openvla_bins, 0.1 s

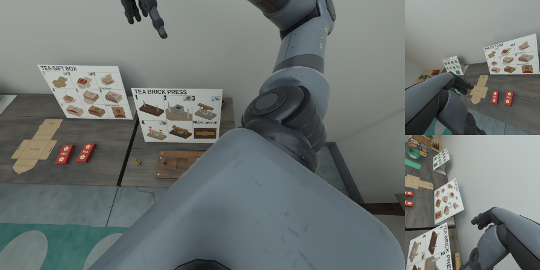R -138 -278 337, 0 47 88, -74 -60 32, 96, tips 17 -12 122, 29 106 124, 6 107 125, -18 106 121. L -541 42 203, 0 47 88, 72 61 -33, 96, tips 17 13 122, 29 -106 123, 6 -107 125, -18 -107 121. Base. Head -46 62. Camera 709, 0 -47 -88

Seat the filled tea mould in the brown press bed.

133 126 140 126 123 118 237 128 128 128 128 128 128 128 133 128 127 130 128 128 128 128 128 128 128 255 128 128 128 128 128 128 128 128 128 128 128 128 128 128 128 128 128
